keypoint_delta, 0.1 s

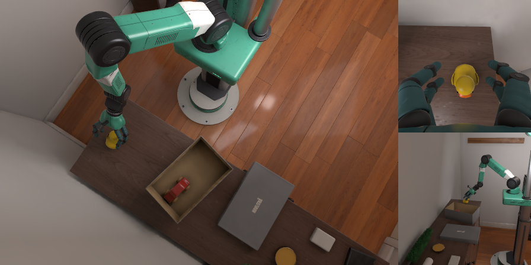R -379 1055 108, -34 72 -61, -88 0 48, 88, tips 18 -52 147, 18 52 147, -18 52 147, -18 -52 147. Camera 1140, 0 99 12, 100 0 0

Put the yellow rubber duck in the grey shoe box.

R497531495501500497494500503t500500500i500500500m500500500r500500500
